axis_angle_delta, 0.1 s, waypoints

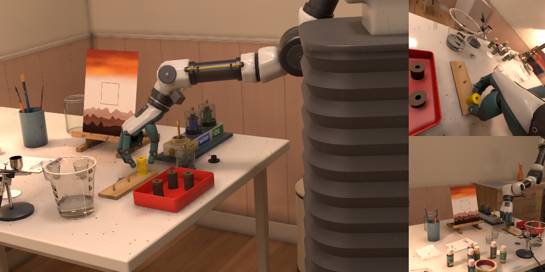R 532 -247 776, 0 0 -100, 94 34 0, 30, tips 15 25 125, 23 69 125, 7 70 125, -10 40 66, -21 39 60. Base. Camera 205 1306 1338, 10 -95 -31, -99 -9 -6

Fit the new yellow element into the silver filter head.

position: 0.0 0.0 -0.2; rotation: -0.12 0.11 0.99 0.9; gripper: 3.0; thumb: 0.0 0.0 0.0; index: 0.1 0.0 0.0; middle: 0.0 0.0 0.0; ring: 0.0 0.0 0.0; little: 0.0 0.0 0.0
base: 0.0 0.0 0.0
